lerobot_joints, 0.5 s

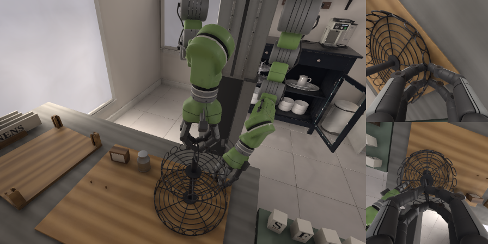R joints -23 22 75 11 53 -139 147, 568 4 262, 0 0 -100, 33 -94 0, 0, tips 18 -11 144, 18 4 141, -18 8 144, -18 -4 141. L joints -6 -27 46 79 43 -93 -9, 479 91 33, 31 -28 -91, -67 62 -42, 0, tips 19 8 145, 18 -6 146, -18 -6 146, -18 8 146. Torso joints 736. Base. Camera 946 89 614, -77 -26 -59, -36 93 6
{"right_j1.pos": -22.5, "right_j2.pos": 22.3, "right_j3.pos": 74.8, "right_j4.pos": 11.3, "right_j5.pos": 53.3, "right_j6.pos": -139.4, "right_j7.pos": 146.6, "right_grip.pos": 0, "right_thumb_x.pos": 18.0, "right_thumb_y.pos": -11.4, "right_thumb_z.pos": 144.2, "right_index_x.pos": 18.4, "right_index_y.pos": 3.8, "right_index_z.pos": 141.4, "right_middle_x.pos": -18.4, "right_middle_y.pos": 8.4, "right_middle_z.pos": 144.3, "right_ring_x.pos": -18.4, "right_ring_y.pos": -3.8, "right_ring_z.pos": 141.2, "left_j1.pos": -6.4, "left_j2.pos": -26.5, "left_j3.pos": 45.9, "left_j4.pos": 78.7, "left_j5.pos": 42.6, "left_j6.pos": -93.4, "left_j7.pos": -9.2, "left_grip.pos": 0, "left_thumb_x.pos": 18.7, "left_thumb_y.pos": 7.7, "left_thumb_z.pos": 145.4, "left_index_x.pos": 18.4, "left_index_y.pos": -6.0, "left_index_z.pos": 145.7, "left_middle_x.pos": -18.4, "left_middle_y.pos": -6.0, "left_middle_z.pos": 145.6, "left_ring_x.pos": -18.4, "left_ring_y.pos": 8.3, "left_ring_z.pos": 146.2, "t1.pos": 736.0, "forward.pos": 0.0, "left.pos": 0.0, "turn_left.pos": 0.0}

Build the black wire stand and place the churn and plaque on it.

{"right_j1.pos": -22.4, "right_j2.pos": 22.0, "right_j3.pos": 74.3, "right_j4.pos": 11.9, "right_j5.pos": 53.1, "right_j6.pos": -138.5, "right_j7.pos": 163.8, "right_grip.pos": 0, "right_thumb_x.pos": 18.0, "right_thumb_y.pos": -0.4, "right_thumb_z.pos": 139.1, "right_index_x.pos": 18.4, "right_index_y.pos": -11.4, "right_index_z.pos": 132.3, "right_middle_x.pos": -18.4, "right_middle_y.pos": -3.8, "right_middle_z.pos": 139.5, "right_ring_x.pos": -18.4, "right_ring_y.pos": 6.3, "right_ring_z.pos": 136.1, "left_j1.pos": -6.3, "left_j2.pos": -27.0, "left_j3.pos": 46.3, "left_j4.pos": 78.2, "left_j5.pos": 42.5, "left_j6.pos": -92.4, "left_j7.pos": -10.0, "left_grip.pos": 0, "left_thumb_x.pos": 17.7, "left_thumb_y.pos": -4.4, "left_thumb_z.pos": 139.3, "left_index_x.pos": 19.4, "left_index_y.pos": 18.4, "left_index_z.pos": 130.9, "left_middle_x.pos": -17.4, "left_middle_y.pos": 17.8, "left_middle_z.pos": 130.8, "left_ring_x.pos": -17.4, "left_ring_y.pos": -12.2, "left_ring_z.pos": 136.1, "t1.pos": 738.6, "forward.pos": 0.1, "left.pos": 0.0, "turn_left.pos": 0.0}
